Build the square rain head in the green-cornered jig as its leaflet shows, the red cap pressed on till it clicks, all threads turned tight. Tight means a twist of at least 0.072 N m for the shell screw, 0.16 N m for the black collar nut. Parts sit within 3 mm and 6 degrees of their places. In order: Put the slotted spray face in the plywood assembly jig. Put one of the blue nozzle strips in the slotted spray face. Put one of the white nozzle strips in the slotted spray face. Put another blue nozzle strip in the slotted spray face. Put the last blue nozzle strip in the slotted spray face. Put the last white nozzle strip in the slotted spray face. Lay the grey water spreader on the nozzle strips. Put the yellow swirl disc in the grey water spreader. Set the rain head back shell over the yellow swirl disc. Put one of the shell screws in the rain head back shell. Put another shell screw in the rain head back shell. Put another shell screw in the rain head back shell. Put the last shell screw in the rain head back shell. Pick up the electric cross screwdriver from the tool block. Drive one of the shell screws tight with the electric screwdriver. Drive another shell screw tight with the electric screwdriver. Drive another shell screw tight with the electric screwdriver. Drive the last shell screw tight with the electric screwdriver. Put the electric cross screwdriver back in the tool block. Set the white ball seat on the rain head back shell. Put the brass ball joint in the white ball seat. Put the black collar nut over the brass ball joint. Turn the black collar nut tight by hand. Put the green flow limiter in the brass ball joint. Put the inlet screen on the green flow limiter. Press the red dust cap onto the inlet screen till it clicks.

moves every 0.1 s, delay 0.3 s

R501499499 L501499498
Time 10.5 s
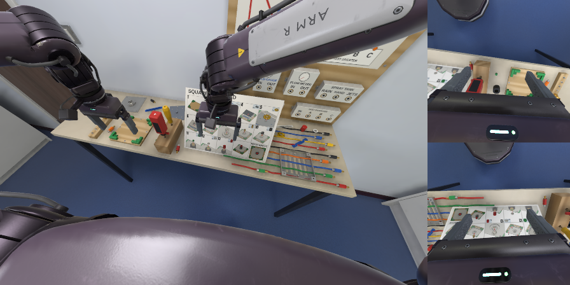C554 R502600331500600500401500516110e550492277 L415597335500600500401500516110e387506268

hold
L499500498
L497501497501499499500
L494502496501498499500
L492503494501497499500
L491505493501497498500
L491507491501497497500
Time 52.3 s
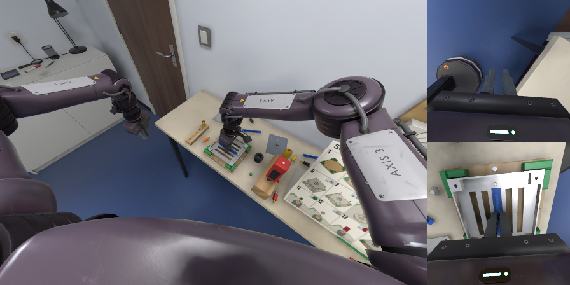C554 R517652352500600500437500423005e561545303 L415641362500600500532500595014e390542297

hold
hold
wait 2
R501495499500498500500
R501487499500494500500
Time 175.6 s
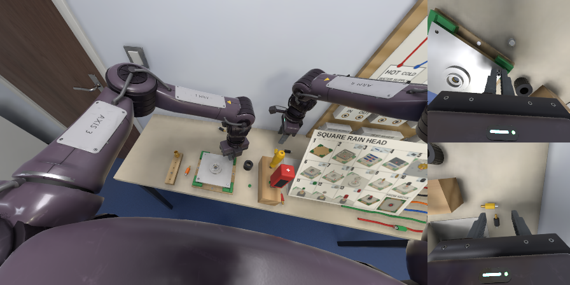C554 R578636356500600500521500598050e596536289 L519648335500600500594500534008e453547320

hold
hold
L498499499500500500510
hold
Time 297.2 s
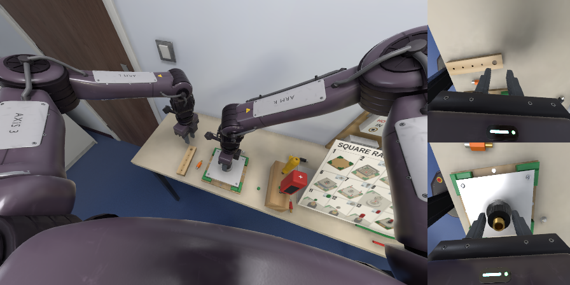C554 R513643325500600500533500594052e566526299 L470636354500600500551500586030e414540314

R501499498500500500494
hold
R501499499
hold
R501499499500500500494
R501499499500500500494
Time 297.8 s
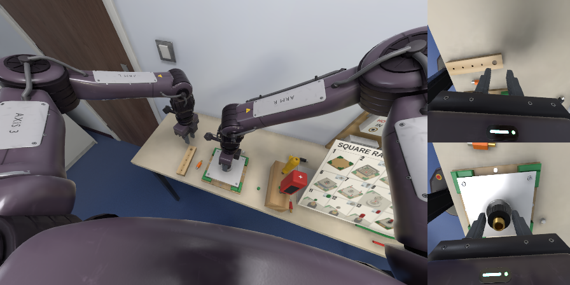C554 R513643325500600500533500594050e566526299 L470636354500600500551500586030e414540314

R501500499500500501494
hold
hold
R501500499500500500494
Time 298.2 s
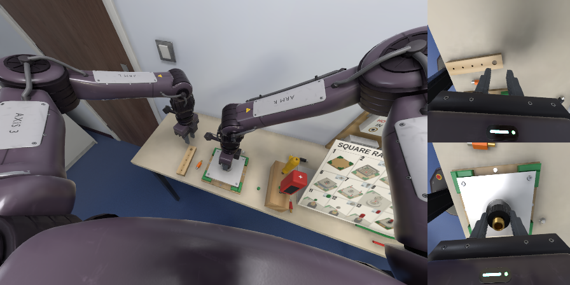C554 R513643325500600500533500594042e566526299 L470636354500600500551500586030e414540314

R500500499500511500500
R500500499500532500500
R500500499500546500500
R501500499500550500500
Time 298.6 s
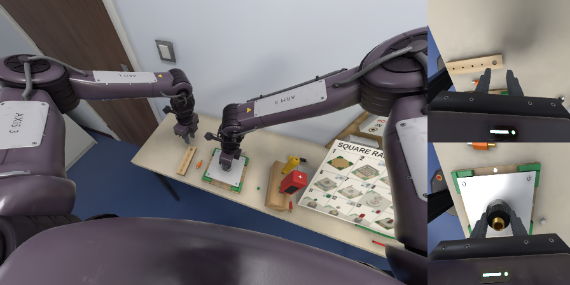C554 R513643325500600500539500592042e566527299 L470636354500600500551500586030e414540314

R501499499500550500500
R500499499500550500500e505515502
R500499499500551500500
R500499499500551500500
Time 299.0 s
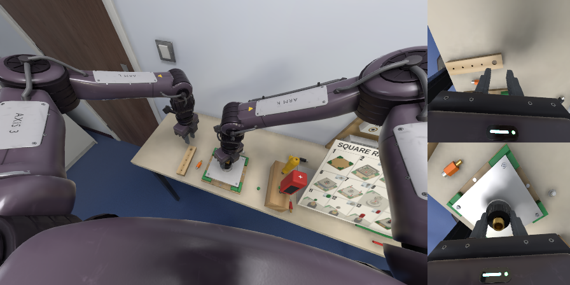C554 R513643325500600500590500543042e571534300 L470636354500600500551500586030e414540314

R500499498500550500500
R500499498500550500500e503514501
R500499499500550500500
R500499499500550500500
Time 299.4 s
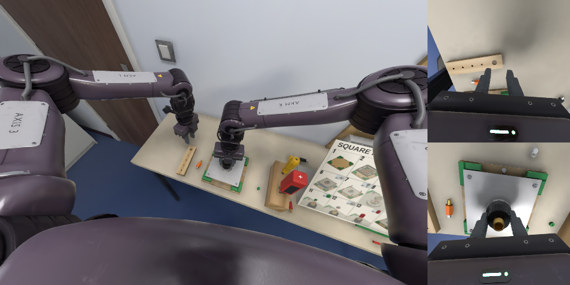C554 R513643325500600500595500468042e574540300 L470636354500600500551500586030e414540314

R500499499500550500500e503512500
R500499499500551500500e500500500
R500499499500551500500
R500499499500550500500e497498501
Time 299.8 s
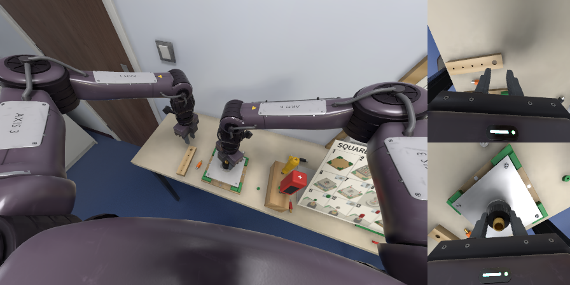C554 R513643325500600500546500411042e576546300 L470636354500600500551500586030e414540314

R500499499500550500500
R500499499500550500500e500499500
R500499498500551501500e500501500
R500499498500551500500e501498500
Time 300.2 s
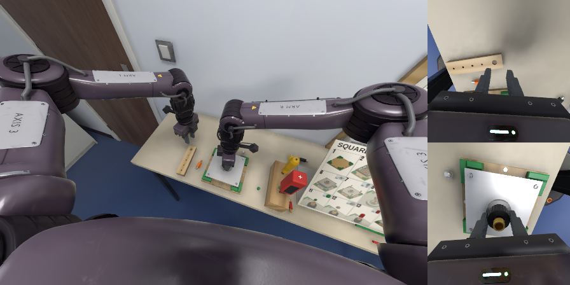C554 R513645325500600500471500404042e576547300 L470637354500600500551500586030e414541314

R500499499500539500500e497497501
R501499498500520500500
hold
hold
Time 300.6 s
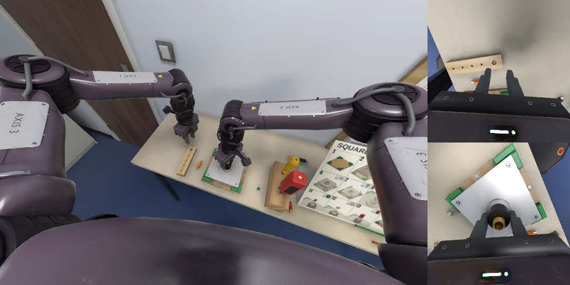C554 R513644325500600500417500444042e576545300 L470637353500600500551500586030e414540314

hold
R500499498500508500500
R500499498500515500500
R500499498500511500500
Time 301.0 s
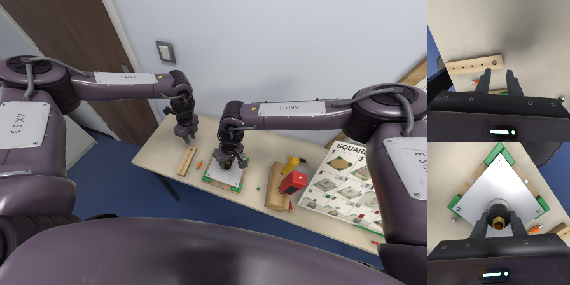C554 R513644325500600500414500448042e576546300 L470637354500600500551500586030e414541314

hold
hold
R500499498500501500511
hold
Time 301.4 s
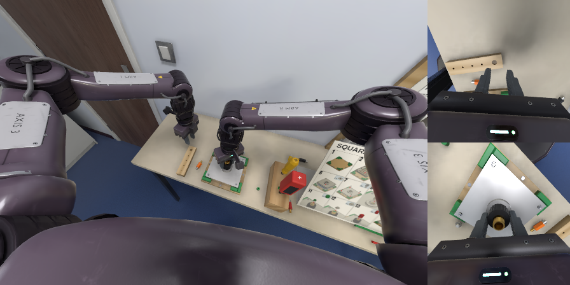C554 R513644325500600500408500460041e576547300 L470637354500600500551500586030e414541314

hold
hold
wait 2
R501497499
R501486500e501488499
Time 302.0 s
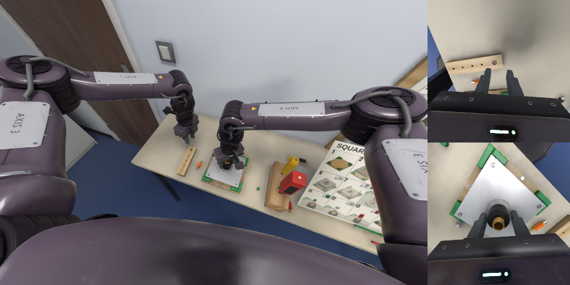C554 R513644325500600500408500461052e576547300 L470637354500600500551500586030e414541314

R502476497498499500500e498477499
R507480482494497498500e498475498
R513492467491495496500e497480498
R519504458489494494500e499494499
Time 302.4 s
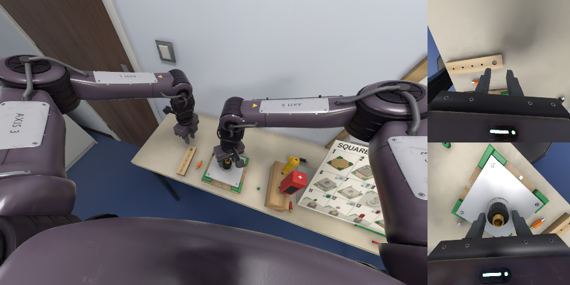C554 R513639325500600499408500460052e576542299 L470637354500600500551500586030e414540314

R524510459488494494500e504501499
R533514467488494494500e503500499
R541514478489495494500e503495498
R543512491489495493500e499498500
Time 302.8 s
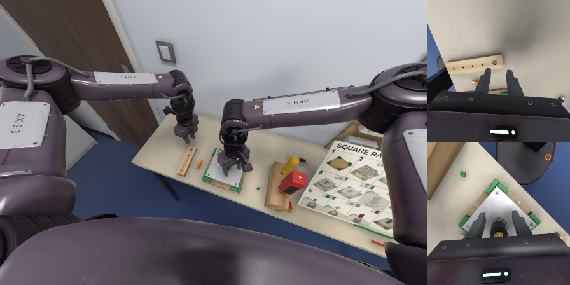C554 R521639309509598484412500453052e577537299 L470637354500600500551500586030e414540314

R542511499489494493500e495503502
R536512502489494493500e487507505
R529513502490494493500
R518515498491495494500
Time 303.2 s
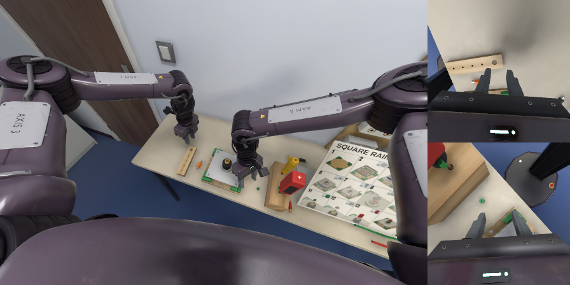C554 R539645304520593469416500446052e578536299 L470637354500600500551500586030e414541314

R509515495493496495500
R504509495
hold
hold
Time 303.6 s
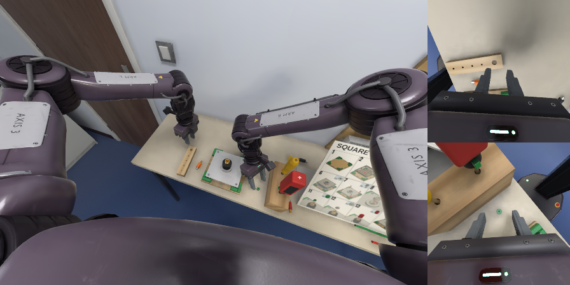C554 R547652304531585458420499439052e570542301 L470637354500600500551500586030e414541314

R501500499
hold
R500500499500500499500
R501502497500500499494
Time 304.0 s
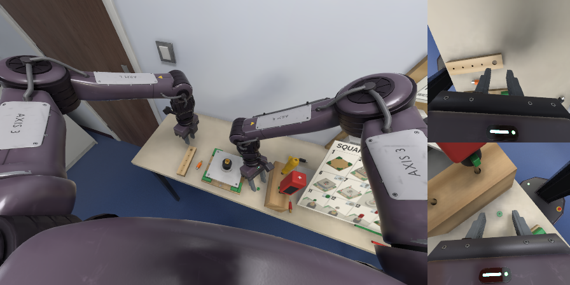C554 R548652304532585458421500439052e570542301 L470637354500600500551500586030e414541314

R503507494
R504509493
R504509493
R503506495500500500494
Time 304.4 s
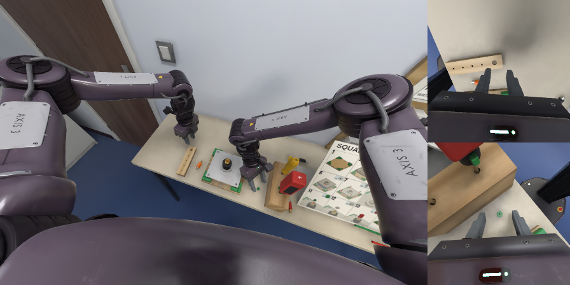C554 R548654303533585458421500439052e570544301 L470637354500600500551500586030e414541314

hold
R501500499500500500494
hold
R500499498500500500494
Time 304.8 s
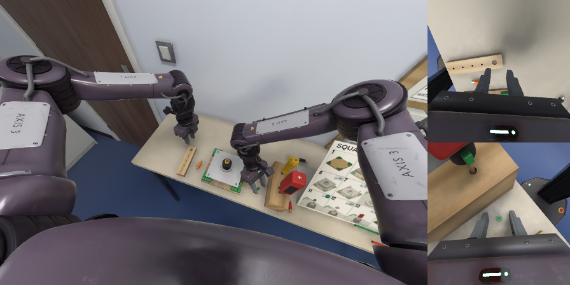C554 R549657301533585458421500439040e570545301 L470637354500600500551500586030e414541314

hold
R501499499500500500494
hold
hold
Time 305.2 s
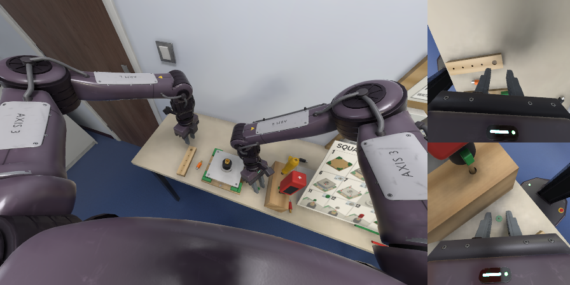C554 R549657301533584458421500439028e570545301 L470637354500600500551500586030e414541314

hold
R500500499500500500495
hold
R500500498501500500495
hold
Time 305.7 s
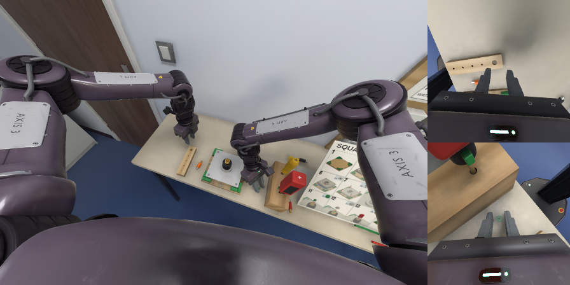C554 R549657301533584458421500439017e570546301 L470637354500600500551500586030e414541314

R501499499500500500496
hold
hold
hold
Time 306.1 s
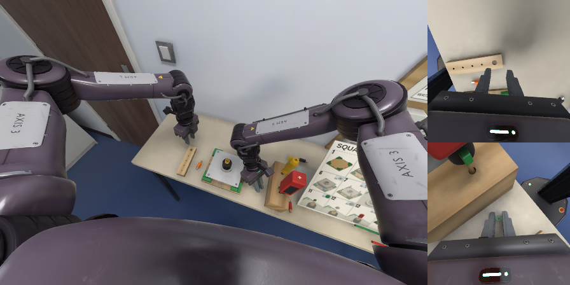C554 R549657301533585458421501439013e570545301 L470637354500600500551500586030e414541314

R501496499500497500500
R501490499500493500500
R501487501500488500500
R501487504500484500500
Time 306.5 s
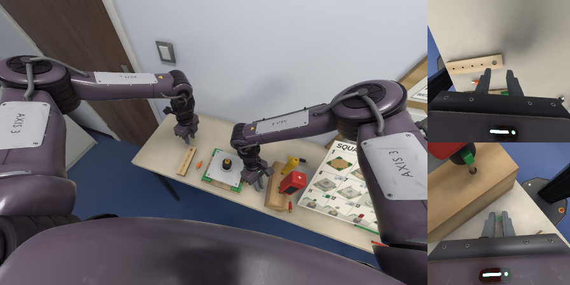C554 R549656301534584458422500438013e570545301 L470637354500600500551500586030e414541314

R499489506500482500500
R498490510500482500500
R497490513500482500500
R496489515500481500500
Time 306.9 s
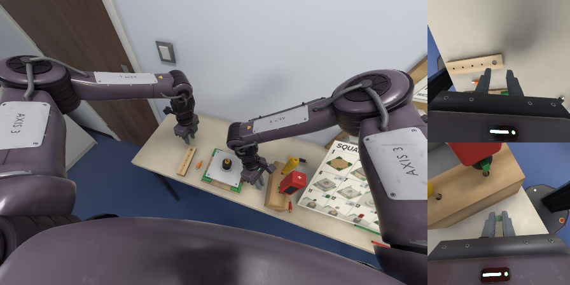C554 R549651304542585467438500422013e566540302 L470637354500600500551500586030e414541314

R496489516500481500500e481487499
R495489517500482500500
R494489518500482500500
R493489518501481500500
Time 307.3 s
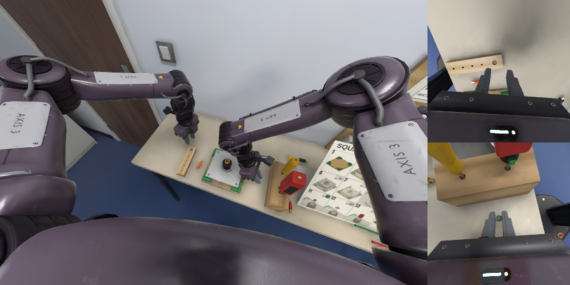C554 R547647310550584480462500407013e559535301 L470637354500600500551500586030e414541314

R492489517501481500500
R490488516500482500500
R489488514500482501500
R487487512500481501500
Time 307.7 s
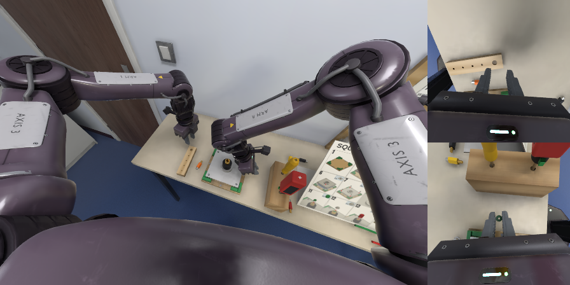C554 R544642319554584495490500401013e553530300 L470637354500600500551500586030e414541314

R486487510500481500500e486486494
R485488508500482500500
R484489505500481500500
R484489503500481500500
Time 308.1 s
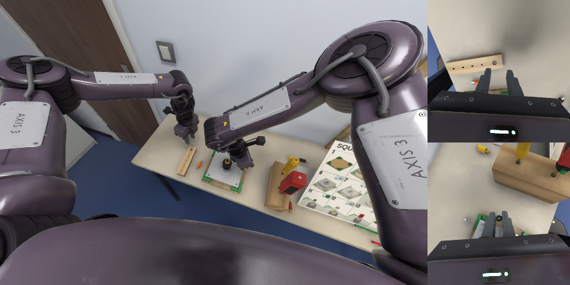C554 R538637325553585509518500402013e548524298 L470637354500600500551500586030e414541314

R485490501500482500500
R486490500500482500500
R485491499500481501500
R485492499500481501500e504495498
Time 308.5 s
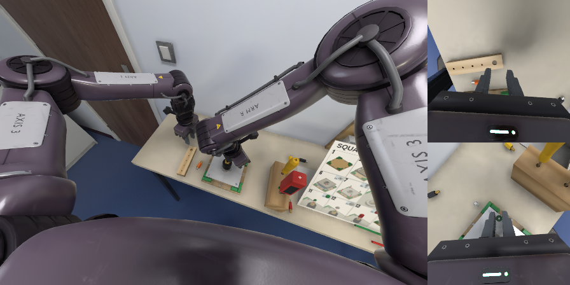C554 R531632327548584524545499411013e545518295 L470637354500600500551500586030e414541314

R486492499501482500500e507499501
R487493498500482500500
R487494498500481500500
R487494499500482500500e510499500
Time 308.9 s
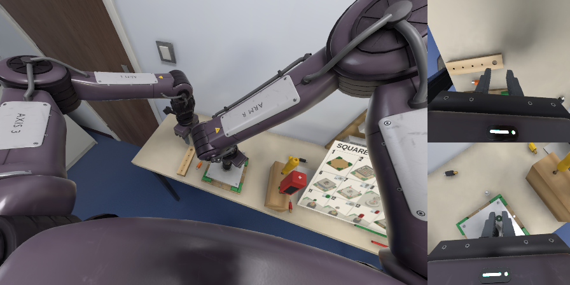C554 R524628327539585536569500427013e546515294 L470637354500600500551500586030e414541314

R487495499500482501500e515502502
R489496498500481501500e512499500
R491499499500481500500
R493503499500482500500
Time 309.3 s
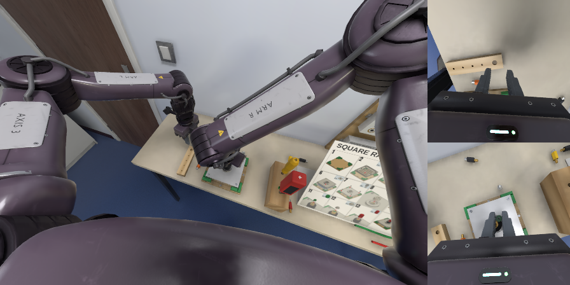C554 R518626327527585545586499449013e550514294 L470637354500600500551500586030e414541314

R495506499500482500500
R497507499500481501500
R499507499500483501500
R500508498500487500500
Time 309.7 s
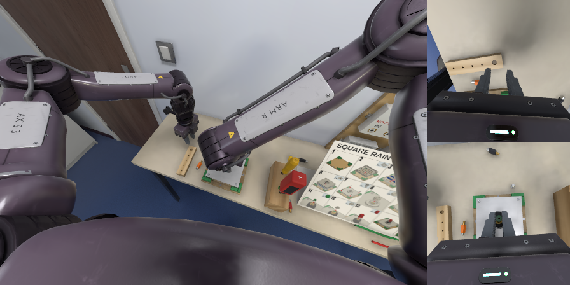C554 R514627327514585551597499476013e553513293 L470637354500600500551500586030e414541314

R499506498500493500500
R500503499500497500500
hold
hold
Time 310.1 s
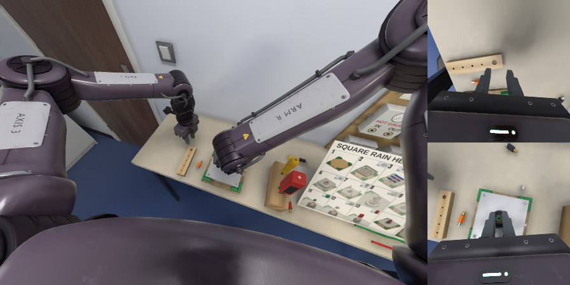C554 R513631327503585553600499495013e557513294 L470637354500600500551500586030e414541314

hold
R501500498500500501500
R500501498
R500502498
R501503498
